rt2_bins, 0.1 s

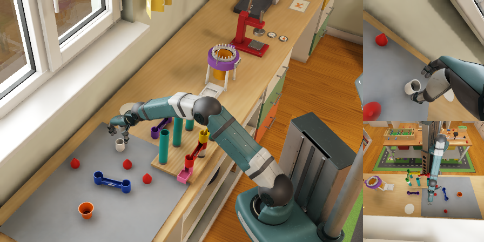R 342 -655 91, 0 0 -100, 37 -93 0, 58, tips 15 10 125, 21 84 126, 4 83 125. Base. Camera 854 676 1573, -37 -61 -70, -88 48 5

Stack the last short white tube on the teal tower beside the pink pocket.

0 129 128 120 128 128 128 121 128 129 128 128 126 128 128 127 128 128 128 128
